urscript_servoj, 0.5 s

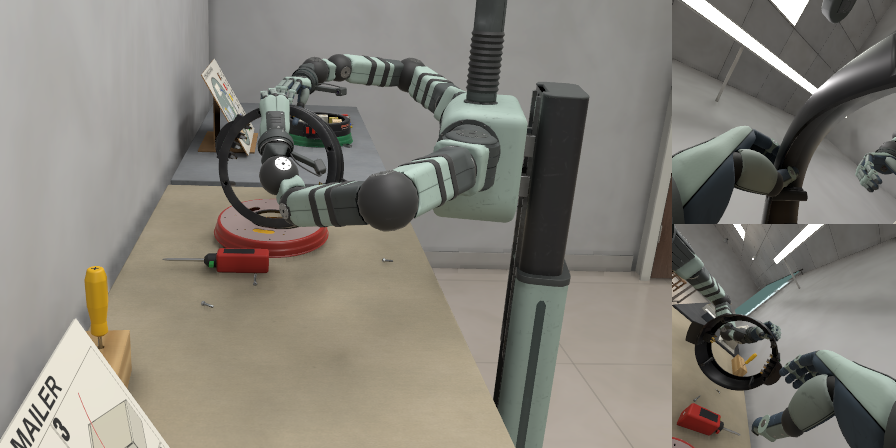R joints 112 62 79 108 11 -38 -82, 469 -85 294, 8 65 -75, 14 74 66, 58, tips 12 3 105, 17 74 105, 3 74 106, -10 75 102. L joints 92 71 69 118 -51 -24 -83, 454 135 346, 35 -94 -4, -1 4 -100, 0, tips 13 -35 103, 17 -46 103, 4 -46 103, -10 -44 100. Torso joints 677. Base. Camera 117 1539 611, 14 -93 -33, -99 -16 5
servoj([1.9628, 1.0813, 1.3730, 1.8883, 0.1849, -0.6638, -1.4293]) # right
rq_move(71) # right
set_thumb([0.012, 0.003, 0.105]) # right
set_index([0.017, 0.074, 0.105]) # right
set_middle([0.003, 0.074, 0.106]) # right
set_ring([-0.010, 0.075, 0.102]) # right
servoj([1.6112, 1.2459, 1.2127, 2.0622, -0.8954, -0.4252, -1.4434]) # left
rq_move(255) # left
set_thumb([0.013, -0.035, 0.103]) # left
set_index([0.017, -0.046, 0.103]) # left
set_middle([0.004, -0.046, 0.103]) # left
set_ring([-0.010, -0.044, 0.100]) # left
set_torso([0.677])
set_base([0.000, 0.000, 0.0000])

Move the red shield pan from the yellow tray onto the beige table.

servoj([2.1187, 1.0640, 1.3163, 2.0374, 0.4698, -0.3753, -1.2906]) # right
rq_move(152) # right
set_thumb([0.012, 0.014, 0.105]) # right
set_index([0.017, 0.060, 0.105]) # right
set_middle([0.003, 0.060, 0.106]) # right
set_ring([-0.010, 0.061, 0.102]) # right
servoj([1.6164, 1.3531, 1.2097, 1.9552, -0.9561, -0.5772, -1.2780]) # left
set_thumb([0.015, -0.056, 0.093]) # left
set_index([0.016, -0.029, 0.094]) # left
set_middle([0.004, -0.042, 0.102]) # left
set_ring([-0.010, -0.041, 0.099]) # left
set_base([0.000, 0.000, 0.0002])
